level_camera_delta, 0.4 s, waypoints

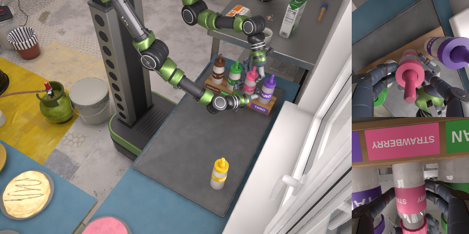R 345 1037 976, 50 20 84, -86 0 52, 48, tips 0 -33 145, 12 32 146, -12 32 146. L 348 966 981, 0 100 0, 43 0 -90, 47, tips 0 33 145, 12 -31 146, -12 -32 147. Base. Camera 1137, -1 79 61, 100 1 0

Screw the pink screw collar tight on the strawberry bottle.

R500500500500500500485t500522494i500482496m500480494 L500503500500526500483t500485496i500510498m500510498 B500500500
